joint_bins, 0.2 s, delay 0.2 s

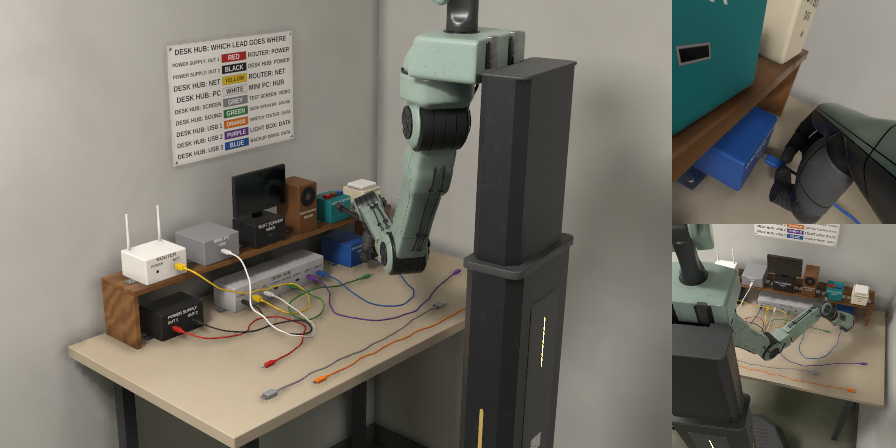R joints 41 25 73 -23 -62 61, 570 -495 803, 30 -4 -95, -5 -100 3, 0, tips 23 42 129, 25 68 131, 8 54 75, -13 52 67. Torso joints 645. Base. Camera -857 1599 1760, 57 -76 -32, -80 -60 0

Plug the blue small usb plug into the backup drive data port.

127 129 126 127 129 129 0 128 128 128 128 128 128 128 128 128 128 128 128 128 128 128 128
